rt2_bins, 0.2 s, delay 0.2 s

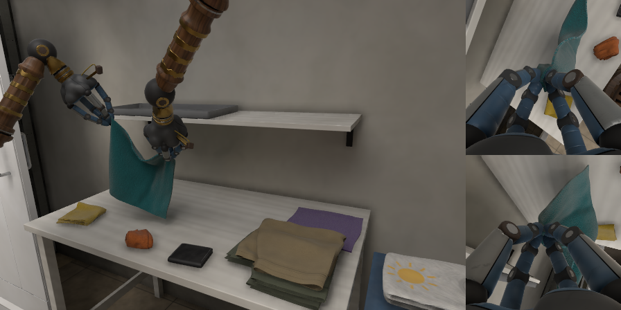R 661 -146 284, 51 39 -77, -55 83 5, 4, tips 0 -13 180, 10 1 181, 0 10 183, -10 -4 181. L 624 96 402, 48 -33 -81, -39 -91 14, 2, tips 0 10 180, 13 -3 181, 1 -12 180, -11 3 182. Base. Camera -153 -836 545, 85 46 -25, 47 -88 -3

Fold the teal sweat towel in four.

0 126 124 135 115 131 134 255 128 128 128 128 128 128 128 128 128 128 128 128 127 129 123 137 128 118 255 128 128 128 128 128 128 128 128 128 128 128 128 128 128 128
